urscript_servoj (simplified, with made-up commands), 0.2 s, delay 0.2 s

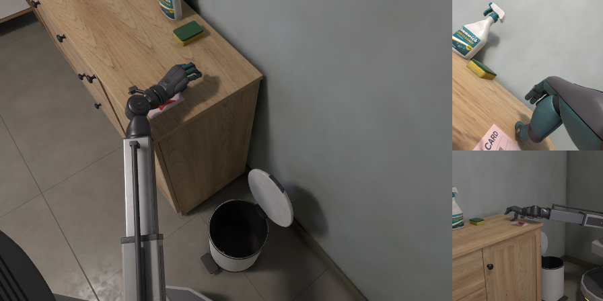R joints -80 104 249 111 53 -114, 353 826 881, 61 37 -70, 60 37 71, 50, tips 15 18 122, 21 82 123, 4 83 123, -12 83 120, -28 84 106. Torso joints 268. Camera 242 78 1726, 16 46 -87, 96 -29 2
servoj([-1.3956, 1.8131, 0.249, 1.9338, 0.9219, -1.9875])
rq_move(119)
set_thumb([0.015, 0.018, 0.122])
set_index([0.021, 0.082, 0.123])
set_middle([0.004, 0.083, 0.123])
set_ring([-0.012, 0.083, 0.120])
set_little([-0.028, 0.084, 0.106])
set_torso([0.268])

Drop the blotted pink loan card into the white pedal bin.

servoj([-1.4251, 1.8178, 0.237, 1.9162, 0.9488, -1.9777])
rq_move(82)
set_thumb([0.015, 0.004, 0.122])
set_ring([-0.012, 0.084, 0.120])
